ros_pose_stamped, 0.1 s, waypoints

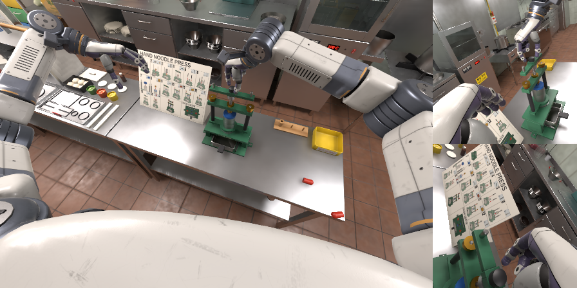R 622 31 1105, -2 0 -100, 83 55 -2, 22, tips 15 21 124, 15 72 125, 6 44 73, -10 41 63, -21 39 59. L 567 375 1143, -15 -42 -90, -59 76 -26, 90, tips 15 6 124, 20 -99 125, 4 -99 125, -12 -99 121, -28 -99 105. Base. Head 9 58. Camera 118 11 1506, 52 8 -85, 16 -99 0
right_pose: {position: {x: 0.6218, y: 0.0307, z: 1.1052}, orientation: {x: -0.473, y: -0.881, z: 0.008, w: 0.010}}
right_gripper: {position: 0.0221}
right_thumb: {thumb_x: 0.0148, thumb_y: 0.0210, thumb_z: 0.1244}
right_index: {index_x: 0.0153, index_y: 0.0722, index_z: 0.1255}
right_middle: {middle_x: 0.0063, middle_y: 0.0439, middle_z: 0.0727}
right_ring: {ring_x: -0.0098, ring_y: 0.0407, ring_z: 0.0634}
right_little: {little_x: -0.0213, little_y: 0.0390, little_z: 0.0588}
left_pose: {position: {x: 0.5666, y: 0.3752, z: 1.1432}, orientation: {x: 0.293, y: -0.928, z: 0.184, w: 0.136}}
left_gripper: {position: 0.0901}
left_thumb: {thumb_x: 0.0149, thumb_y: 0.0058, thumb_z: 0.1244}
left_index: {index_x: 0.0204, index_y: -0.0992, index_z: 0.1252}
left_middle: {middle_x: 0.0042, middle_y: -0.0994, middle_z: 0.1252}
left_ring: {ring_x: -0.0121, ring_y: -0.0994, ring_z: 0.1214}
left_little: {little_x: -0.0282, little_y: -0.0991, little_z: 0.1051}
base: {forward: 0.0000, left: 0.0000, turn_left: 0.000}
head: {pan: 0.157, tilt: 1.012}

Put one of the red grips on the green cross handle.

right_pose: {position: {x: 0.6138, y: 0.0241, z: 1.1221}, orientation: {x: -0.473, y: -0.881, z: 0.007, w: 0.007}}
right_gripper: {position: 0.0220}
right_thumb: {thumb_x: 0.0148, thumb_y: 0.0209, thumb_z: 0.1245}
right_index: {index_x: 0.0152, index_y: 0.0725, index_z: 0.1255}
right_middle: {middle_x: 0.0061, middle_y: 0.0440, middle_z: 0.0739}
right_ring: {ring_x: -0.0098, ring_y: 0.0407, ring_z: 0.0654}
right_little: {little_x: -0.0210, little_y: 0.0390, little_z: 0.0591}
left_pose: {position: {x: 0.5665, y: 0.3753, z: 1.1433}, orientation: {x: 0.296, y: -0.928, z: 0.181, w: 0.137}}
left_gripper: {position: 0.0911}
left_thumb: {thumb_x: 0.0150, thumb_y: 0.0061, thumb_z: 0.1244}
left_index: {index_x: 0.0205, index_y: -0.1000, index_z: 0.1252}
left_middle: {middle_x: 0.0043, middle_y: -0.0988, middle_z: 0.1251}
left_little: {little_x: -0.0279, little_y: -0.0986, little_z: 0.1051}
base: {forward: 0.0000, left: 0.0001, turn_left: 0.000}
head: {pan: 0.155, tilt: 1.011}
